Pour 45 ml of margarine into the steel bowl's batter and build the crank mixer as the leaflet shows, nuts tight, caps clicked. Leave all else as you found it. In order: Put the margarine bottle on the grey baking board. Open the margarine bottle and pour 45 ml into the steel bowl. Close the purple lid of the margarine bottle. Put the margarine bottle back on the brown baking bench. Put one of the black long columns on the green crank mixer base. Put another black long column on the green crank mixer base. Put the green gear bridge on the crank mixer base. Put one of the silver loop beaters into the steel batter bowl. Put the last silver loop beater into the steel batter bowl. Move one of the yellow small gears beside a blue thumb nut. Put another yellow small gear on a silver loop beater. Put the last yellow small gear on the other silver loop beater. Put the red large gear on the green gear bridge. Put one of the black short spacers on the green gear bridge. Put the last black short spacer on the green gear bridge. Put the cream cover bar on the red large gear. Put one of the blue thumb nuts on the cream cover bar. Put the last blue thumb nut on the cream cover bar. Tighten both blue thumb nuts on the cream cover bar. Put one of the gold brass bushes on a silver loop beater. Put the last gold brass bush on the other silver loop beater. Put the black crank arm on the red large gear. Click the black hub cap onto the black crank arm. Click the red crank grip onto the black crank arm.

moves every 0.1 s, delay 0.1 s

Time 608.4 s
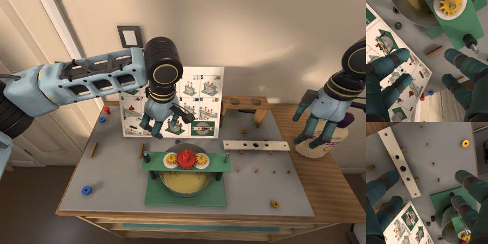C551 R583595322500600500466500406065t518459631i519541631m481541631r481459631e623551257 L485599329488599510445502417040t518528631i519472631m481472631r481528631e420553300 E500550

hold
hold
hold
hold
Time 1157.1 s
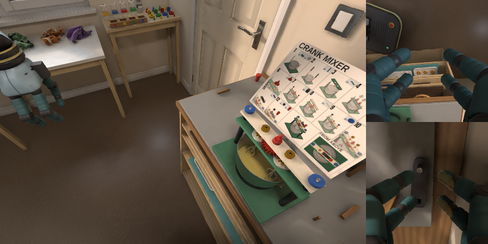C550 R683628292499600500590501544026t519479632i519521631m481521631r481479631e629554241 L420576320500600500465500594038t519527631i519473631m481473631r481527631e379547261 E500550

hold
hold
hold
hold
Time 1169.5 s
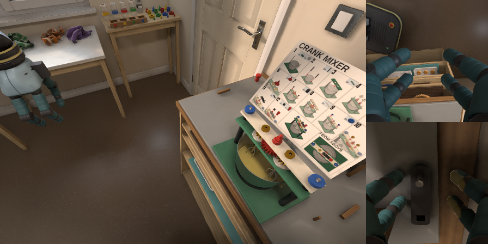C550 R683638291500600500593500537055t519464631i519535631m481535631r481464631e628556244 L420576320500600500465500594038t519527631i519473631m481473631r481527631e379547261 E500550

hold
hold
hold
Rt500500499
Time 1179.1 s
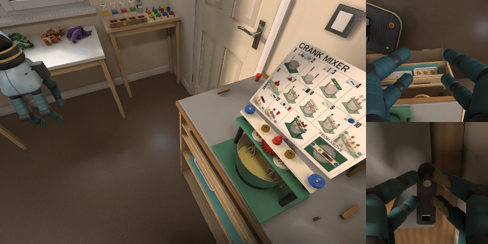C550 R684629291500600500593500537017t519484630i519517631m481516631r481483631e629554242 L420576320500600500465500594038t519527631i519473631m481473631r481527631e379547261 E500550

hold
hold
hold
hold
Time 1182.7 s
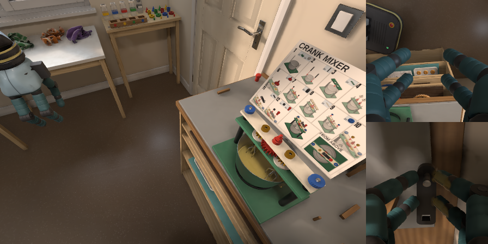C550 R684629291500600500593500537017t519483631i519516631m481515631r481483631e629554242 L420576320500600500465500594038t519527631i519473631m481473631r481527631e379547261 E500550

hold
hold
hold
hold
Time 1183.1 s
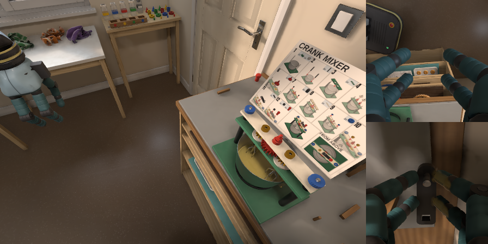C550 R684629291500600500593500537017t519483631i519516631m481515631r481483631e629554242 L420576320500600500465500594038t519527631i519473631m481473631r481527631e379547261 E500550

hold
hold
hold
hold
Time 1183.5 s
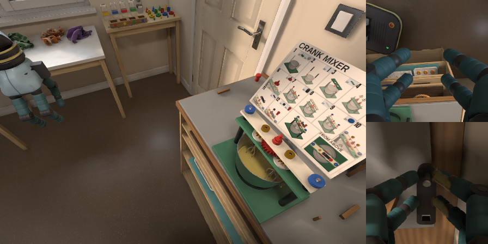C550 R684629291500600500593500537017t519483631i519516631m481515631r481483631e629554242 L420576320500600500465500594038t519527631i519473631m481473631r481527631e379547261 E500550

hold
hold
hold
hold
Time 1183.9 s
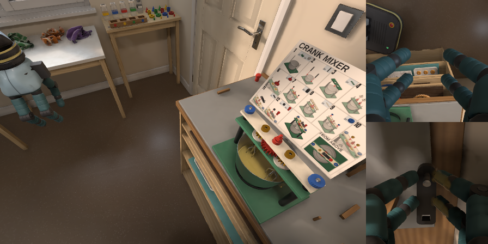C550 R684629291500600500593500537017t519483631i519516631m481515631r481483631e629554242 L420576320500600500465500594038t519527631i519473631m481473631r481527631e379547261 E500550

hold
hold
hold
hold
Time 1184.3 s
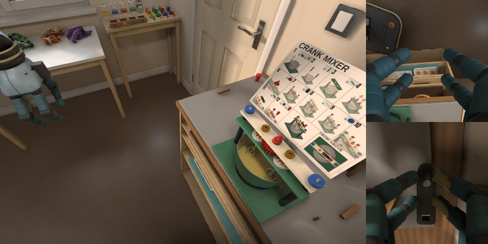C550 R684629291500600500593500537017t519483631i519516631m481515631r481483631e629554242 L420576320500600500465500594038t519527631i519473631m481473631r481527631e379547261 E500550

hold
hold
hold
hold
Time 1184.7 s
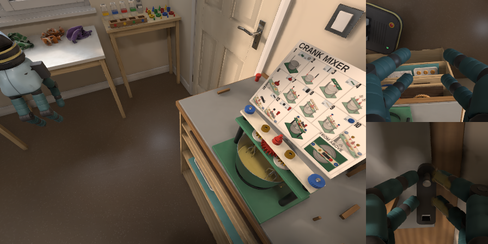C550 R684629291500600500593500537017t519483631i519516631m481515631r481483631e629554242 L420576320500600500465500594038t519527631i519473631m481473631r481527631e379547261 E500550

hold
hold
hold
hold
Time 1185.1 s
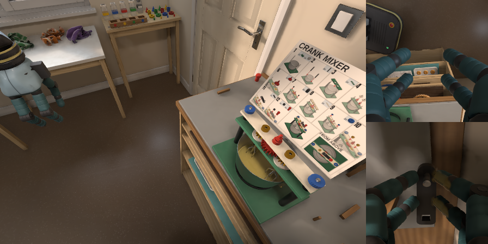C550 R684629291500600500593500537017t519483631i519516631m481515631r481483631e629554242 L420576320500600500465500594038t519527631i519473631m481473631r481527631e379547261 E500550

hold
hold
hold
hold
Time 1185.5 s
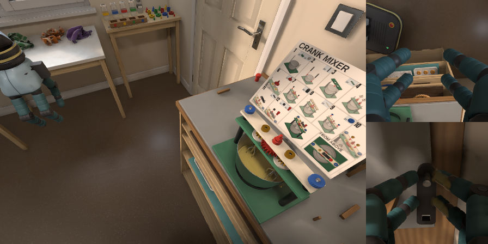C550 R684629291500600500593500537017t519483631i519516631m481515631r481483631e629554242 L420576320500600500465500594038t519527631i519473631m481473631r481527631e379547261 E500550

hold
hold
hold
hold
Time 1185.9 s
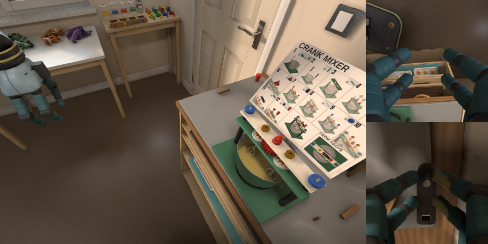C550 R684629291500600500593500537017t519483631i519516631m481515631r481483631e629554242 L420576320500600500465500594038t519527631i519473631m481473631r481527631e379547261 E500550

hold
hold
hold
hold
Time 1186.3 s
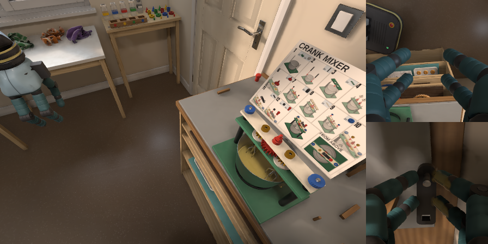C550 R684629291500600500593500537017t519483631i519516631m481515631r481483631e629554242 L420576320500600500465500594038t519527631i519473631m481473631r481527631e379547261 E500550

R500487501
R501474501
R501462501
R501457500
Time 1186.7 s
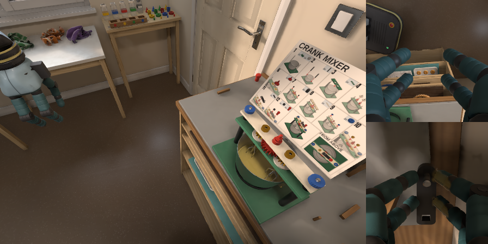C550 R684624292500600500593500537017t519483631i519516631m481515631r481483631e629553241 L420576320500600500465500594038t519527631i519473631m481473631r481527631e379547261 E500550

R500453499
R499451500
R494452501
R486456503
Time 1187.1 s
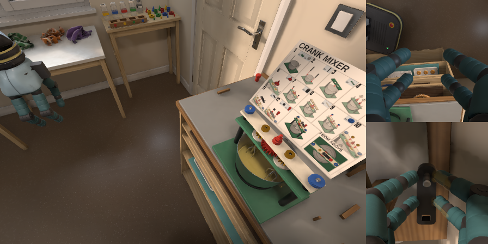C550 R684605292500600500593500538017t519483631i519516631m481515631r481483631e629551239 L420576320500600500465500594038t519527631i519473631m481473631r481527631e379547261 E500550

R470468507
R454479512500499500500e500503481 Le499500501
R444488515
R440491516
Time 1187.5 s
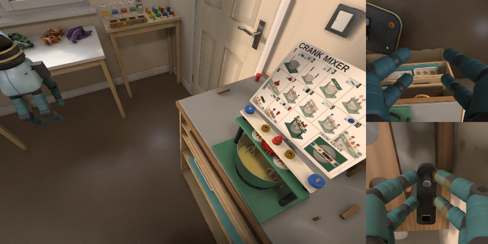C550 R671597296501600500592499538017t519483631i519516631m481515631r481483631e629552232 L420576320500600500465500594038t519527631i519473631m481473631r481527631e379547261 E500550

R439492516
R438492517
R439492517500499502500
R439492517
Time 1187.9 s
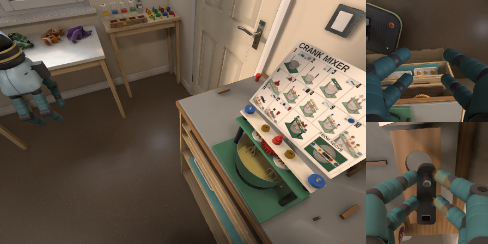C550 R652594302501600500592499538017t519483631i519516631m481515631r481483631e629552230 L420576321500600500465500594038t519527631i519473631m481473631r481527631e379547261 E500550

R439492516
R439492516500499501500
R439493516
R439493517
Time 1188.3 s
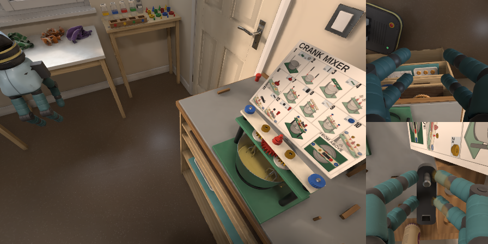C550 R628591309501600500592499540017t519483631i519516631m481515631r481483631e629551233 L420576320500600500465500594038t519527631i519473631m481473631r481527631e379547261 E500550

R439493517500499501500
R439492517
R439492516
R439492516500499502500
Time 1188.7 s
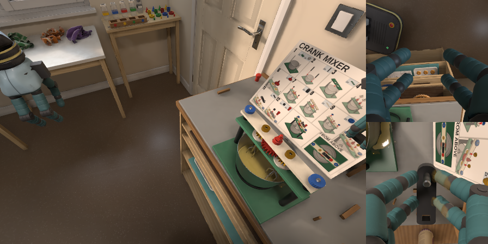C550 R610589314501600500591499540017t519483631i519516631m481515631r481483631e629550243 L420576320500600500465500594038t519527631i519473631m481473631r481527631e380547261 E500550

R439493516e492491538 Le501500501
R439493516500499501500e489489541
R440492516e486489543
R440492516e482491545
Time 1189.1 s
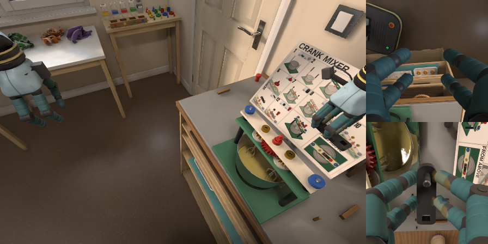C550 R588586320501600500591500541017t519483631i519516631m481515631r481483631e625547257 L420577320500600500465500594038t519527631i519473631m481473631r481527631e380547260 E500550

R440492517500499501500e478490546
R440492517e475488544
R441492516
R444493515501499501500
